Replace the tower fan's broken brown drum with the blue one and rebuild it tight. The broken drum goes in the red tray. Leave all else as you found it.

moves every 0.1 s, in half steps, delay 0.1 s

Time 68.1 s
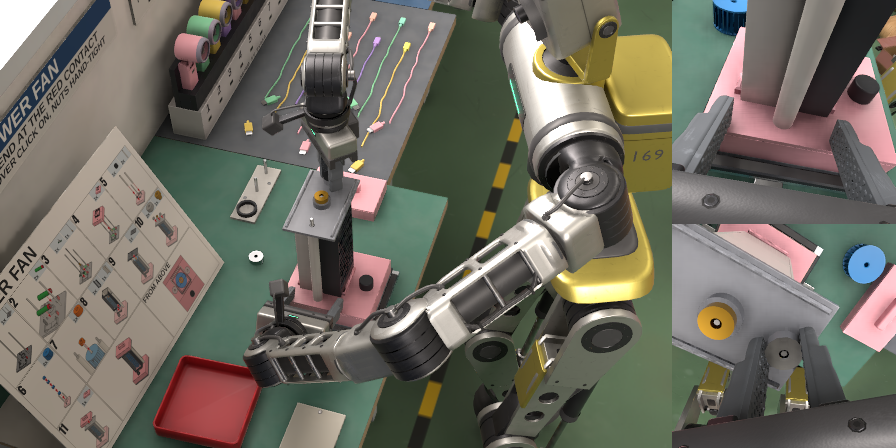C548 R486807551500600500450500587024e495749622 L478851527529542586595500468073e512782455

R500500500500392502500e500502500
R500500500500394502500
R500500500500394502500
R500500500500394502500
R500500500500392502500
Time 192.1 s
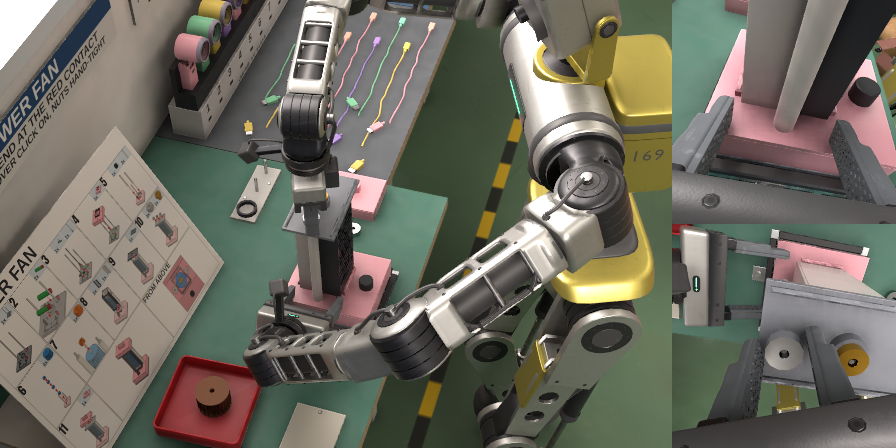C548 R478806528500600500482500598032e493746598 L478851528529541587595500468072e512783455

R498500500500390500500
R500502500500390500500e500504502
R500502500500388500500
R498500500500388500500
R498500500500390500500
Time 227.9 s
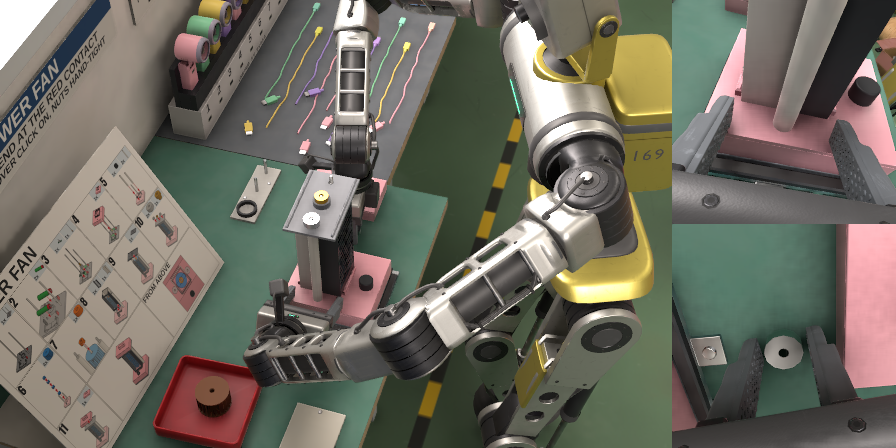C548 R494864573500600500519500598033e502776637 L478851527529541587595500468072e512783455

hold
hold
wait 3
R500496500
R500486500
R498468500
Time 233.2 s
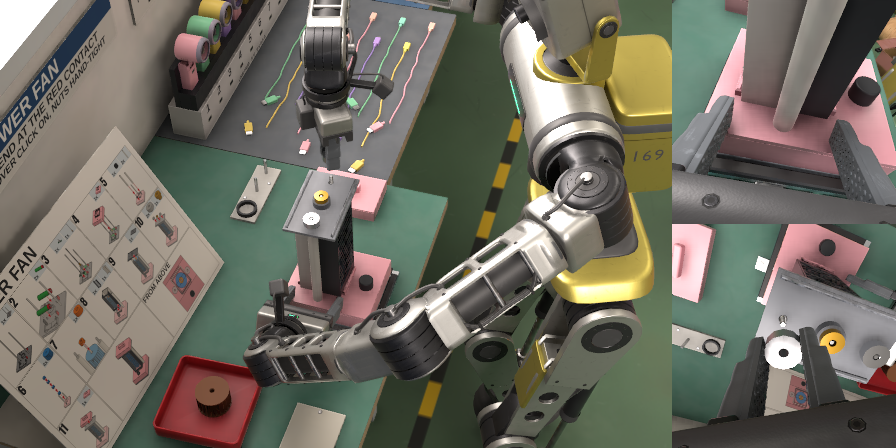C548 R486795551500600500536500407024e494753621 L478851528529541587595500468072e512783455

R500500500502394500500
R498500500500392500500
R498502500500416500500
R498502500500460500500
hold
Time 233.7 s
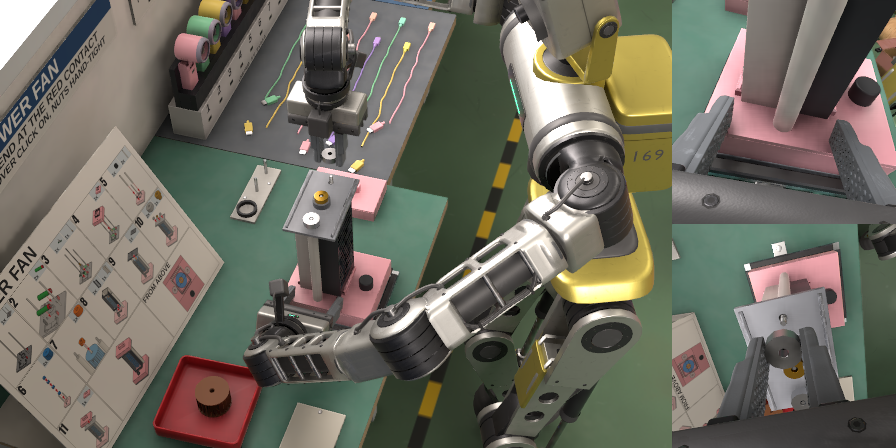C548 R486795551500600500597500474024e494754621 L478851528529541587595500468072e512783455

hold
R500500500
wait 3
R496508499
R496520499
R498538500
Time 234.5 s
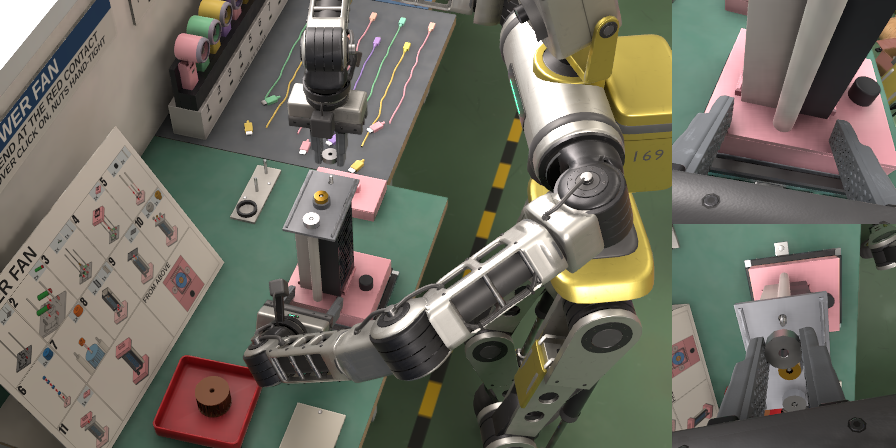C548 R486796550499600500598500478024e494754621 L478851527529541587595500468072e512783455

R498552500500498500500
R498544500
R498528500
R498512500
hold
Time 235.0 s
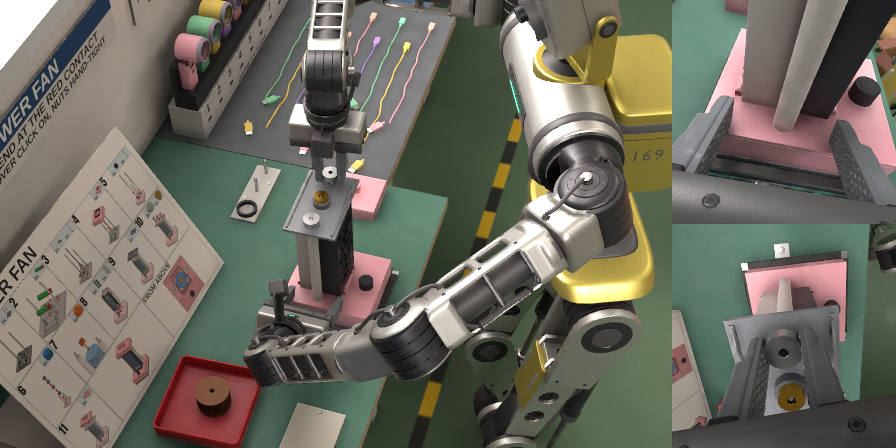C548 R485806550500600500598500479024e494760622 L478851527529541587595500468072e512783455

hold
R498502500500518500500
R498502500500540500500
R498502500500570500500
R498502500500596500500
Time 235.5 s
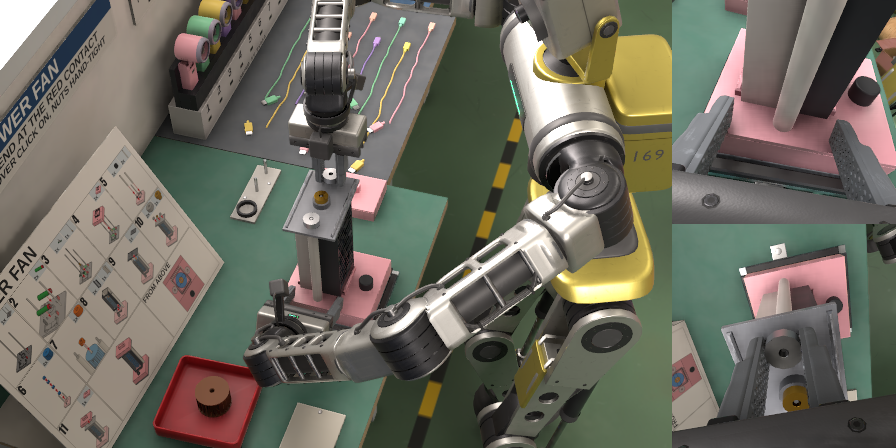C548 R486806550500600500594500465024e494760622 L478851527529541587595500468072e512783455

R498502500500608500500
R498502500500612500500
R498502500500612500500
R498502500500612500500e501490504
R498502500500612500500
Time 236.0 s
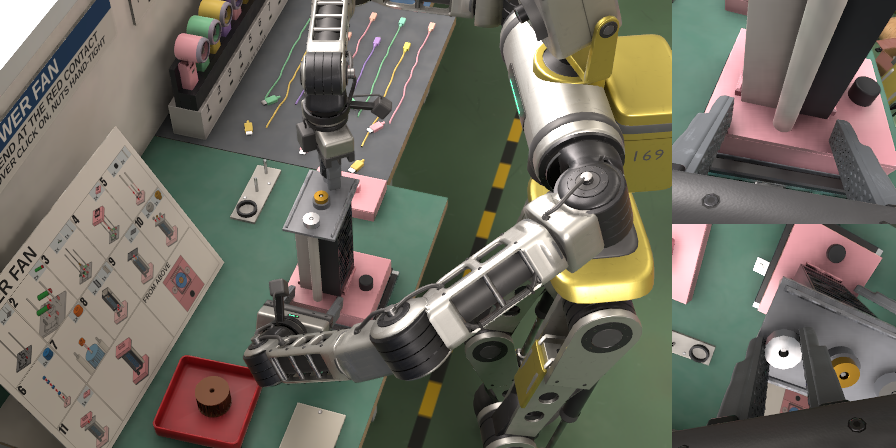C548 R485806551500600500523500403024e494760622 L478851528529541587595500468072e512783455

R498502498500612500500
R498502498500610500500
R498502498500610500500
R498502498500612500500
R498502498500612500500
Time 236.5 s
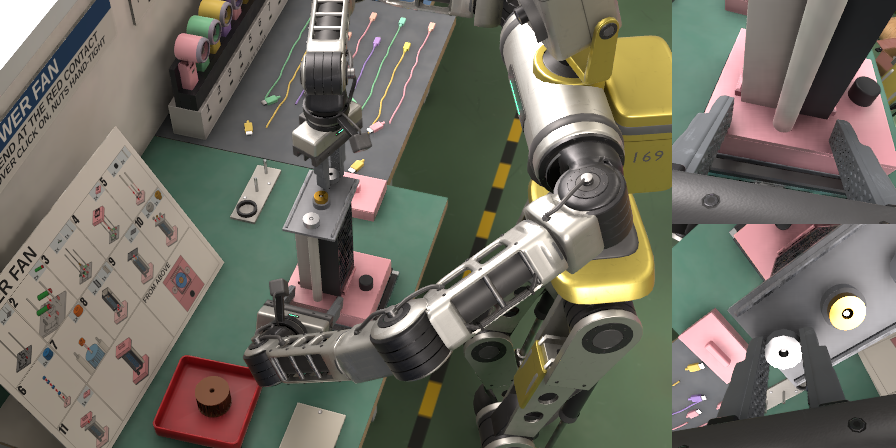C548 R485806551500600500428500431024e494758622 L478851528529541587595500468072e512783455

R498502498500610500500
R498502498500610500500
R499502496500612500500
R497502495500612500500
R496502497500612500500
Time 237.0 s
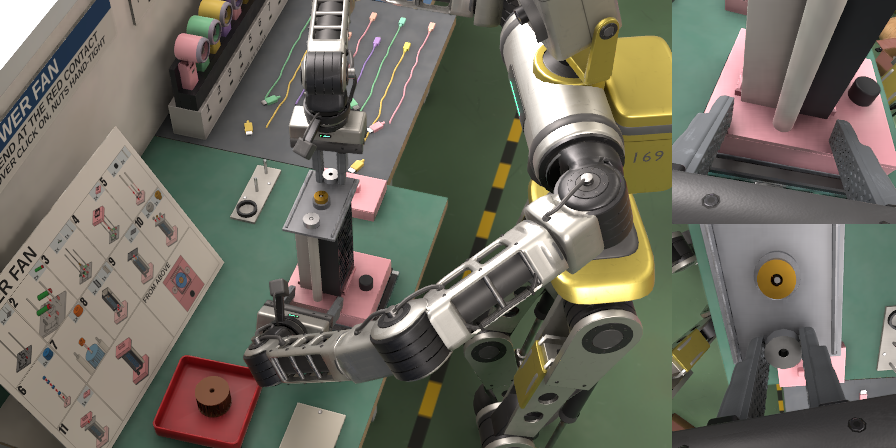C548 R486806551500600500404500528024e494757622 L478851527529541587595500468072e512783455

R496502497500612500500
R496502497500610500500
R496502497500610500500
R496502497500612500500
R496502497500612500500
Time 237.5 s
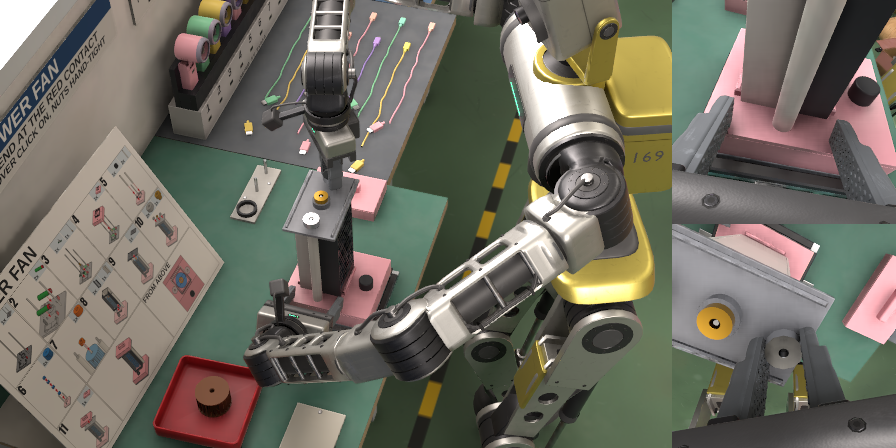C548 R486806551500600500475500597024e494756622 L478851527529541587595500468072e512783455

R496502499500612500500e500488498
R496502499500612500500
R496502499500612500500
R496502499500610500500
R496502499500600500500
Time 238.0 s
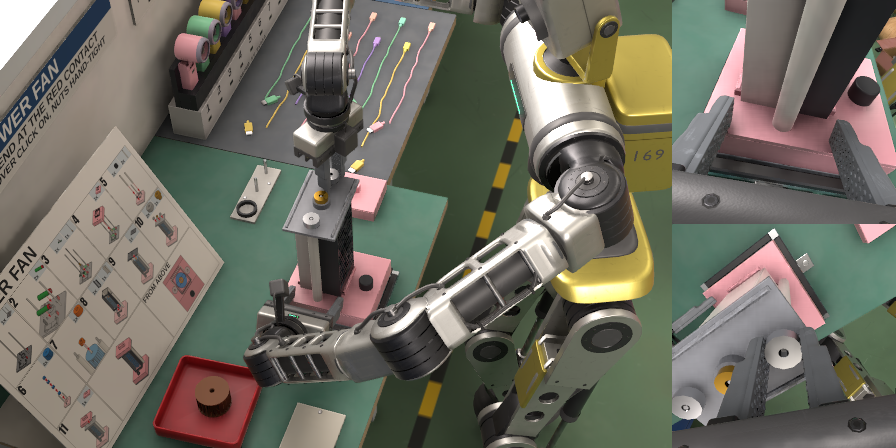C548 R486806550500600500572500570024e494754622 L478851527529541587595500468072e512783455

R496502499500590500500e502488502
R496502499500570500500e504466499
R496502499500536500500
hold
hold
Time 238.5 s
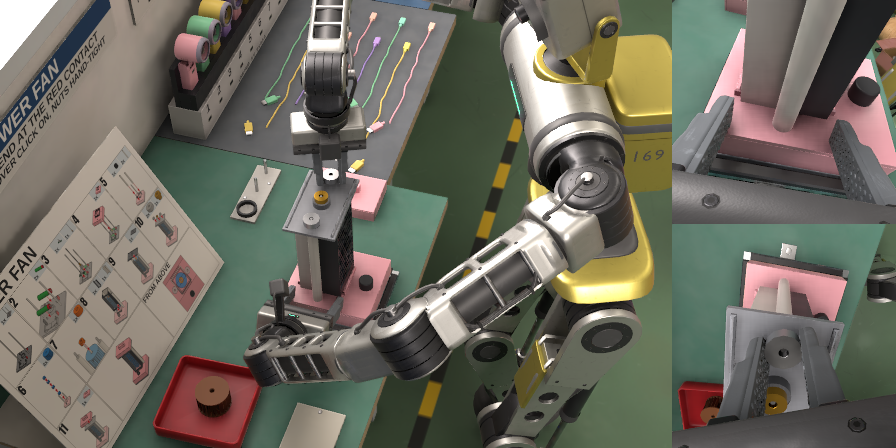C548 R486806550500600500600500507024e495749622 L478851528529541587595500468072e512783455

R498502500500482500510
R498502500500460500508
R498502500500430500500
R498500500500402500500
R498500500500390500500
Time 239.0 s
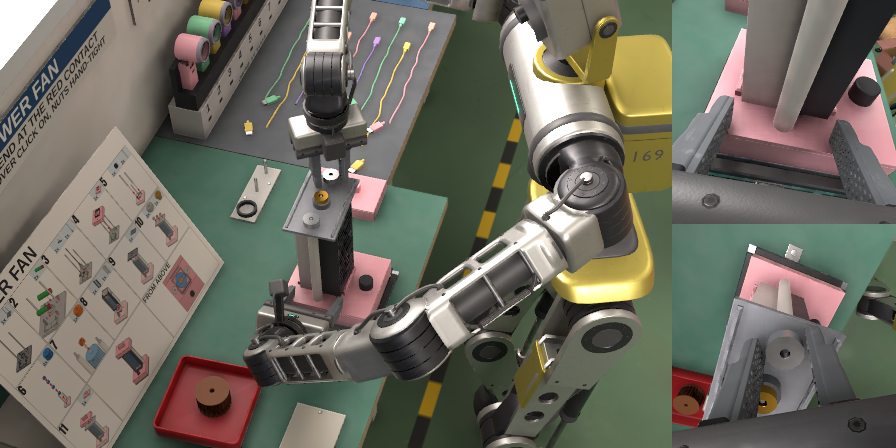C548 R485807550500600500594500535032e495750622 L478851528529541587595500468072e512783455

R498500500500390500500
R500502500500390500500e500504502
R500502500500388500500
R498500500500388500500
R498500500500390500500
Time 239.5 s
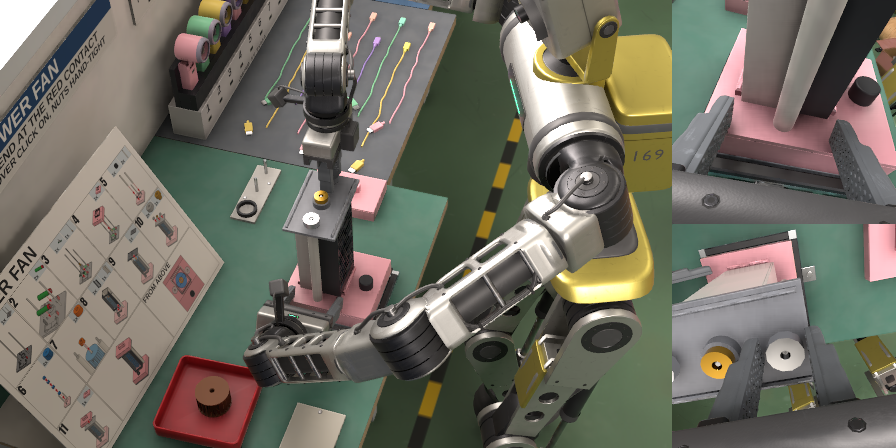C548 R485807550500600500518500598032e495752622 L478851527529541587595500468072e512783455

R498500500500390500500
R500502500500388500500
R500502500500388500500
R498500500500388500500
R498500500500388500500e500500500
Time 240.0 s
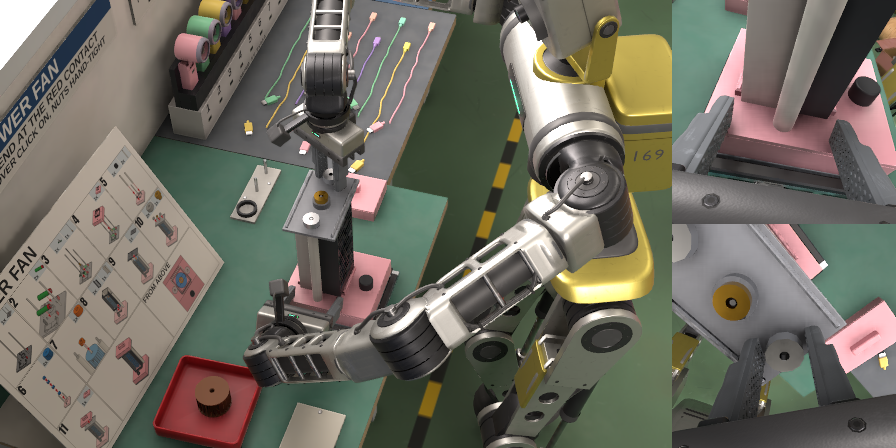C548 R486807550500600500424500565032e494755622 L478851527529541587595500468072e512783455

R498500500500390500500
R500500500500390500500
R500502500500388500500
R498502500500388500500
R498500500500390500500
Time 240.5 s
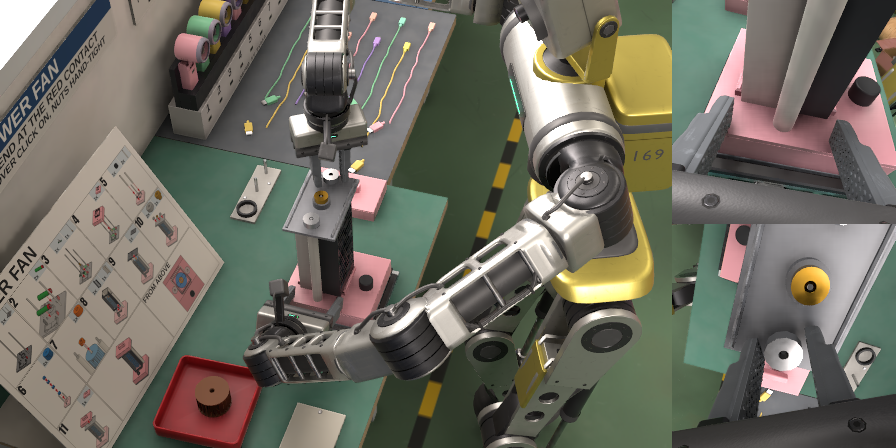C548 R486807551500600500406500467032e494756622 L478851527529541587595500468072e512783455

R498500500500390500500
R500502500500388500500
R500502500502388500500
R498500500502388500500
R498500500500390500500
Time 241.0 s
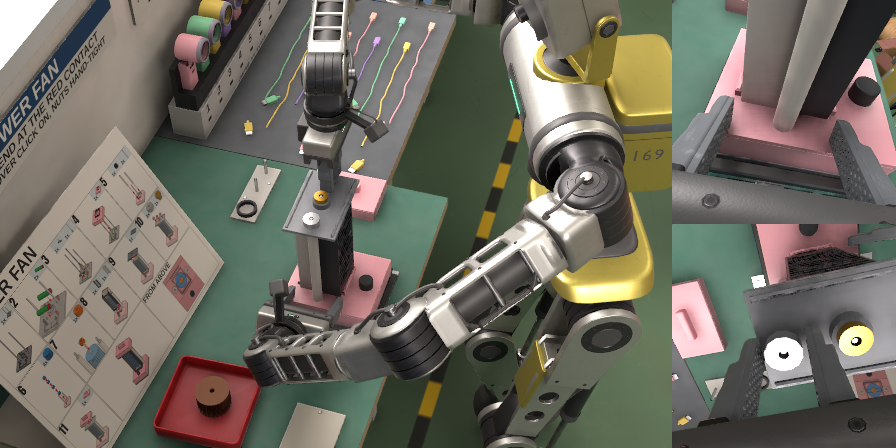C548 R486807551499600500482500402032e494758622 L478851528529541587595500468072e512783455

R498502500500390498500e500500500
R500502500500388500500
R500500500500388500500
R498500500500390500500
R498500500502396500500
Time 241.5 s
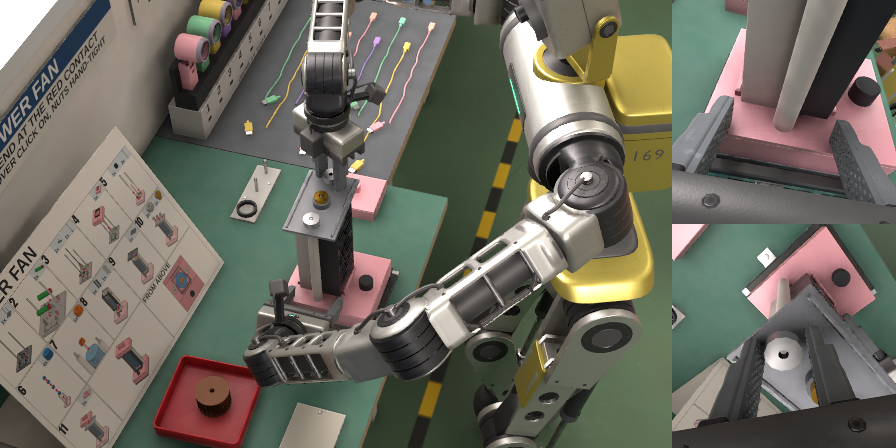C548 R486807551500600500576500435032e494758622 L478851528529541587595500468072e512783455

R498500500502434500500
hold
hold
hold
R500502500498518500468
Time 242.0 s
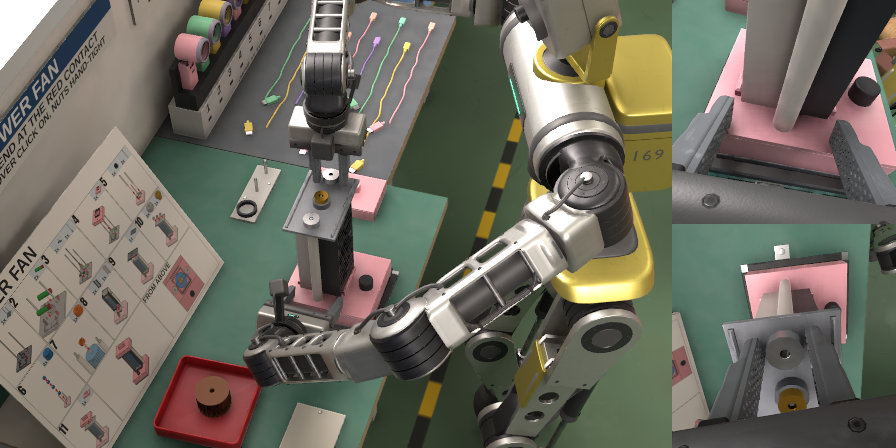C548 R485806551500600500598500479032e494759622 L478851528529541587595500468072e512783455

R500502500498540500500
R498502500500570500500
R498502500500596500500
R498502500500608500500e501488504
R498502500500612500500
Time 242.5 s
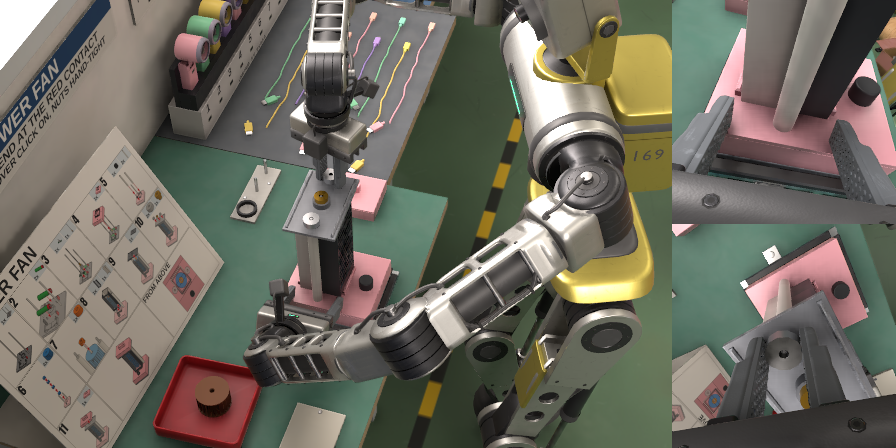C548 R486807551500600500576500435024e494759622 L478851528529541587595500468072e512783455

R498502500500612500500
R498502500500612500500
R498502500500612500500
R498502500500610500500
R498502500500610500500
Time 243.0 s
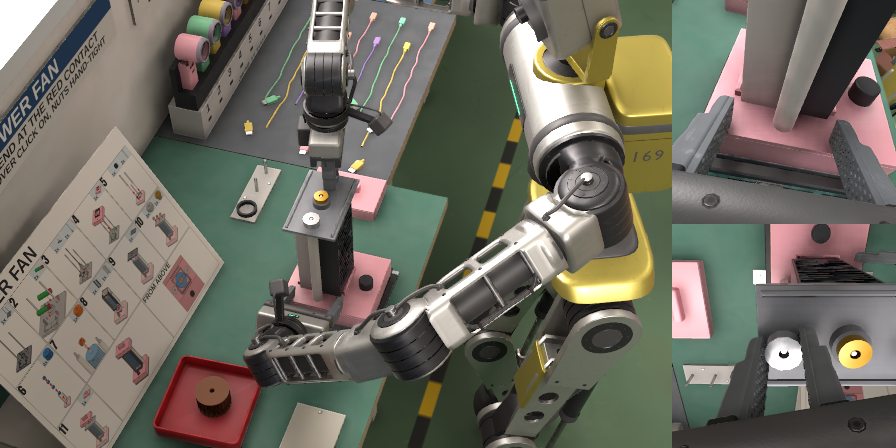C548 R486807551500600500482500402024e494757622 L478851527529541587595500468072e512783455

R498502500500612500500
R498502500500612500500
R498502500500612500500
R498502500500612500500
R498502500500610500500
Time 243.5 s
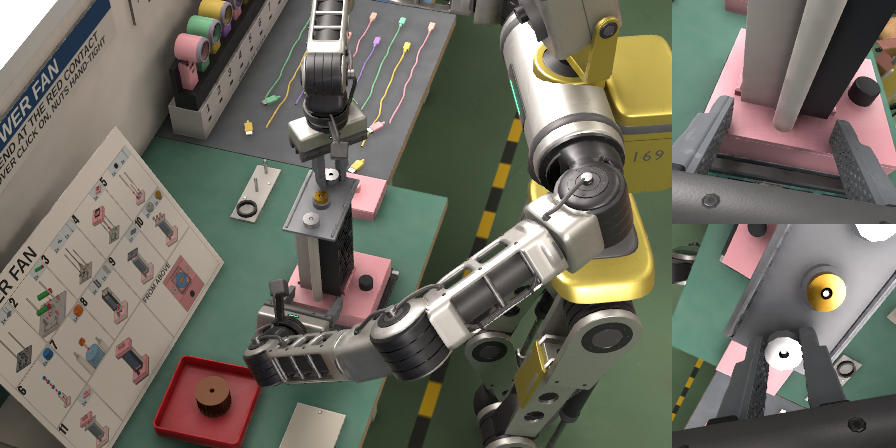C548 R486807551500600500406500466024e494756622 L478851527529541587595500468072e512783455

R498502500500610500500
R498502500500612500500e500490498
R498502500500612500500
R498502500500612500500
R498502500500612500500
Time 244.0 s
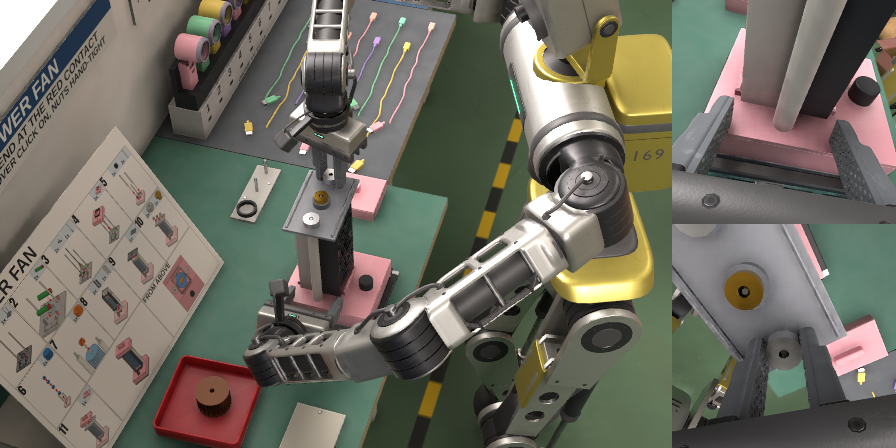C548 R486807551500600500423500564024e494754622 L478851527529541586595500468072e512783455

R498502500500610500500
R496502499500610500500
R496502499500612500500e502486500
R498502500500612500500
R498502500500612500500
